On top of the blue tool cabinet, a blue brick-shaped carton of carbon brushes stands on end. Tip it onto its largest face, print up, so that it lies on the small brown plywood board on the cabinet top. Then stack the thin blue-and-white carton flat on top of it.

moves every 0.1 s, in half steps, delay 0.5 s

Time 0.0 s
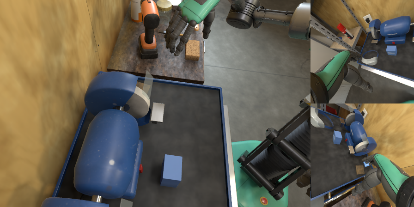C556 R531590361500600500422500438096t515488623i521606624m504606625r487607622l472604602e588600422 L570568274500600500579500562096t515512623i521394624m504394625r487393622l472396602e657547242

hold
Rm500498500
Ri498500500m500481499r500489501l500498501
Ri496500500m500456485r500458494l502476507
Ri495500500m502446462r502437467l506446496
Rm502461457r503452448l507440467
Ri498500500m502484471l505464455
Rl501491466
Rm500499494l500501485
Ri500499500m500500495r500500495
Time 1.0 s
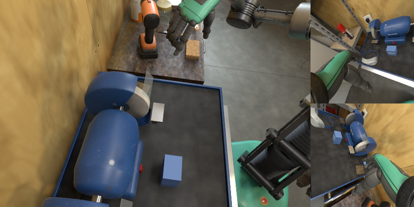C556 R531590361500600500422500438075t515488623i516605624m505551598r489548600l476560604e588600422 L570568274500600500579500562096t515512623i521394624m504394625r487393622l472396602e657547242

R506508479502498504500t500505501i500496501l500501498
R512522447504494509500i500495501
R517532425511488519500t500505501i500495501
R519534417517482530500t500504501i500494501
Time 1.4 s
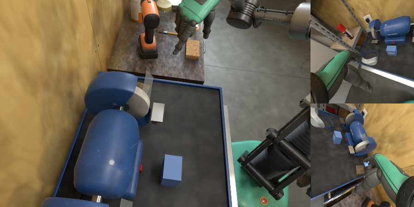C556 R531590361500600500422500438072t515488623i515605624m506543578r490540570l479538562e588600422 L570568274500600500579500562096t515512623i521394624m504394625r487393622l472396602e657547242

R520536414519478535500t500510502i500489502m500500498r500501498l501500498
R520534414520476537500t500502500i499500500m500500501r500501500l501500500
R518534418520474537500m500500501r500500501e480470492
R517534421519474538500i500505499l500500501e473520458
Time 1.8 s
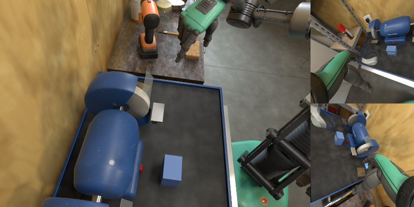C556 R533594352492600504425497434064t515493624i515600625m506543574r490540566l478539560e588599422 L570569274500600500579500562096t515512623i521394624m504394625r487393622l472396602e657547242

R515534417519476538500e468552440
R514534415520476537500
R514536415520474537500
R514536415521474539500
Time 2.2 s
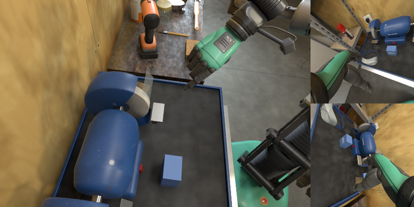C556 R537602332461591517442490419058t515497625i515597626m506543574r490540566l479539560e585591422 L570569274500600500579500562096t515512623i521394624m504394625r487393622l472396602e657547242

R512540416521476539500
R509542418521476539500
R505544420520476537500
R502546419519476533500
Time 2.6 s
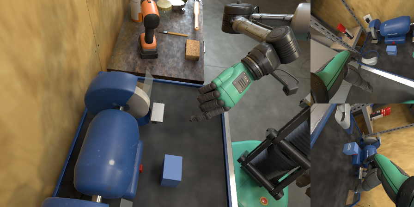C556 R539608316438576519459489410060t515496624i515598625m506543574r490540566l479539560e579603408 L570569274500600500579500562096t515512623i521394624m504394625r487393622l472396602e657547242

R494546425513482527500
R483544439507490514500
R482532460503494505500
R489514483
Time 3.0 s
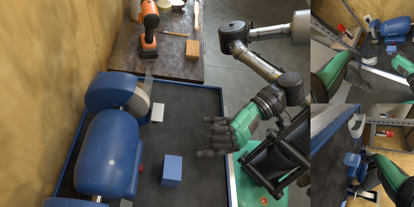C556 R541616298416552517478496403060t515496624i515598625m506543574r490540566l479539560e577612394 L570569274500600500579500562096t515512623i521394624m504394625r487393622l472396602e657547242

R495502498
hold
hold
hold
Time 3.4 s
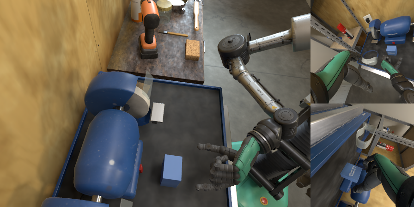C556 R538625283409539512488501401060t515496624i515598625m506543574r490540566l479539560e578617385 L570569274500600500579500562096t515512623i521394624m504394625r487393622l472396602e657547242

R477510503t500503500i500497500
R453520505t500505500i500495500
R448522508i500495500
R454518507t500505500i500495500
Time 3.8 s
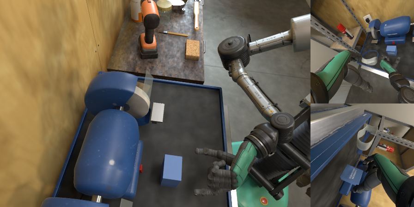C556 R538625283409539511488500401060t515496624i515598625m506543574r490540566l479539560e578617385 L570569274500600500579500562096t515512623i521394624m504394625r487393622l472396602e657547242

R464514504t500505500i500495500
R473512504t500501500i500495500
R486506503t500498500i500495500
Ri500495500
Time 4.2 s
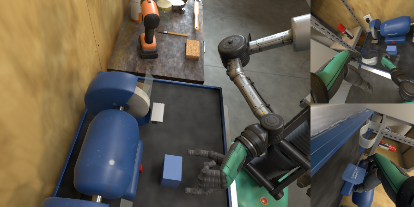C556 R529629284409539512488500401052t516501625i515592625m506543574r490540566l479539560e578617387 L570569274500600500579500562096t515512623i521394624m504394625r487393622l472396602e657547242

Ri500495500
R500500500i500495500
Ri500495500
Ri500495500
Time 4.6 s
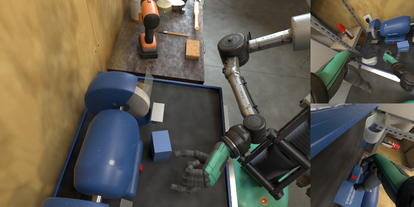C556 R524631285409539511488500401047t516503625i515586625m506543574r490540566l479539560e578616387 L570569274500600500579500562096t515512623i521394624m504394625r487393622l472396602e657547242

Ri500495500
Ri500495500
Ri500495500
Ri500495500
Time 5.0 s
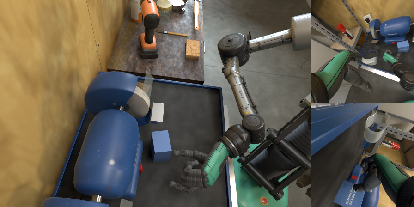C556 R524631285409539511488500401045t516502625i515580625m506543574r490540566l479539560e578616387 L570569274500600500579500562096t515512623i521394624m504394625r487393622l472396602e657547242

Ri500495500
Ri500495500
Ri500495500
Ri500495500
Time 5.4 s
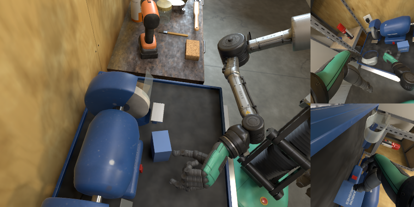C556 R524631285409539511488500401042t515501625i515574626m506543574r490540566l479539560e578616387 L570569274500600500579500562096t515512623i521394624m504394625r487393622l472396602e657547242

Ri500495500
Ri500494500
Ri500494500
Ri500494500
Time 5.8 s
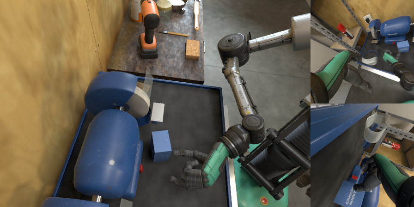C556 R524631285409539511488500401039t515501625i516568626m506543574r490540566l479539560e578616387 L570569274500600500579500562096t515512623i521394624m504394625r487393622l472396602e657547242

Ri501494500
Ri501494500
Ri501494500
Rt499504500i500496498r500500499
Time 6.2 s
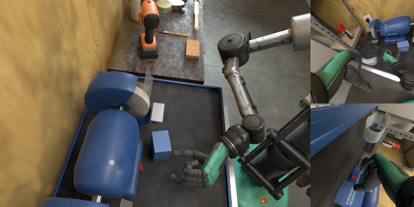C556 R524631285409539511488500401036t515501625i516561626m506543574r490540566l479539560e578616387 L570569274500600500579500562096t515512623i521394624m504394625r487393622l472396602e657547242

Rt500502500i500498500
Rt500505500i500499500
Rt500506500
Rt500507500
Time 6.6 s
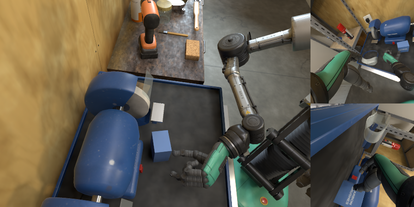C556 R524631285409539511488500401032t515501625i517554626m506543574r490540566l479539560e578616387 L570569274500600500579500562096t515512623i521394624m504394625r487393622l472396602e657547242

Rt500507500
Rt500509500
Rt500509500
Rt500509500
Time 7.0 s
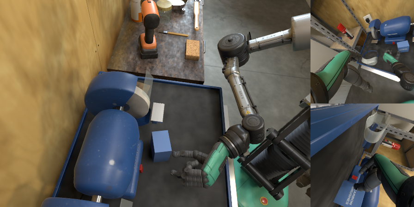C556 R524631285409539511488500401025t515507625i517550625m506543574r490540566l479539560e578616387 L570569274500600500579500562096t515512623i521394624m504394625r487393622l472396602e657547242

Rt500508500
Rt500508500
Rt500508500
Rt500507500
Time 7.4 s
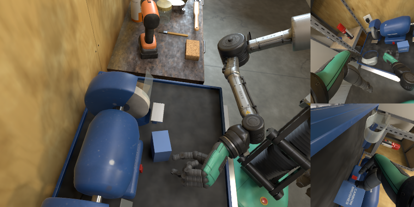C556 R524631285409539511488500401013t515518625i517549625m506543574r490540566l479539560e578616387 L570569274500600500579500562096t515512623i521394624m504394625r487393622l472396602e657547242

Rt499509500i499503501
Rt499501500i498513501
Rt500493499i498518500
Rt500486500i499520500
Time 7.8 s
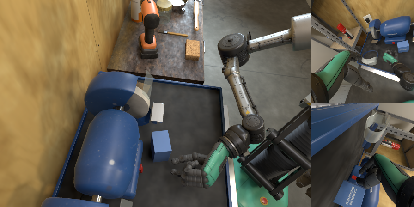C556 R524631285409539511488500401005t515527625i517549625m506543574r490540566l479539560e578616387 L570569274500600500579500562096t515512623i521394624m504394625r487393622l472396602e657547242

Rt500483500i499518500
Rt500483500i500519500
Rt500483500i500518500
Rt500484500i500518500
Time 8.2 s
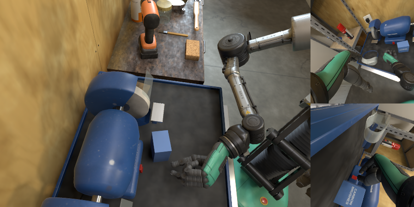C556 R524631285409539511488500401007t515530624i516560626m506543575r490540566l479539560e578616387 L570569274500600500579500562096t515512623i521394624m504394625r487393622l472396602e657547242

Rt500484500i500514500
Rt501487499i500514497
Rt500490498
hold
